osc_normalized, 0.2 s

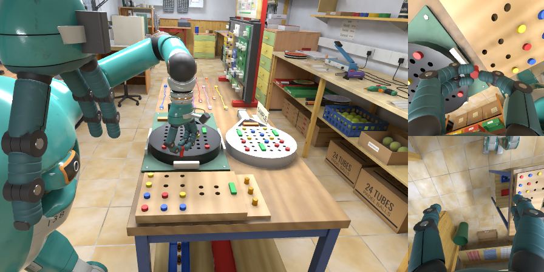R 353 -262 309, 0 0 -100, 0 100 0, 126, tips 0 -75 146, 12 74 147, -12 74 147. L 409 159 83, 0 0 -100, -50 -87 0, 6, tips 0 12 129, 12 -11 131, -12 -11 131. Base. Camera 485 -477 445, -2 90 -44, 100 4 4

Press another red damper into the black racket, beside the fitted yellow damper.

[0.000, 0.000, 0.000, 0.000, 0.000, 0.000, -1.00, 0.000, 0.000, 0.000, 0.000, 0.000, 0.000, 0.000, 0.000, 0.000, 0.106, 0.249, 0.002, 0.000, 0.000, 0.000, 1.00, 0.000, 0.000, 0.000, 0.000, 0.000, 0.000, 0.000, 0.000, 0.000, 0.000, 0.000, 0.000]
